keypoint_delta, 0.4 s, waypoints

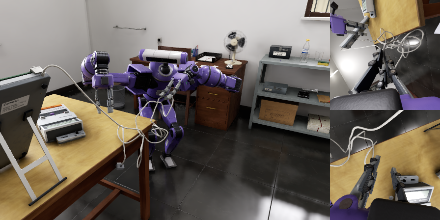R -289 464 1068, 9 91 -41, -90 -10 -42, 40. L 15 457 1238, -61 41 -68, 27 91 30, 4. Camera 1376, 0 40 92, 100 -1 0

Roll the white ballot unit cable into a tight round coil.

R521523469523498526520518532 L501500500500504501498496498
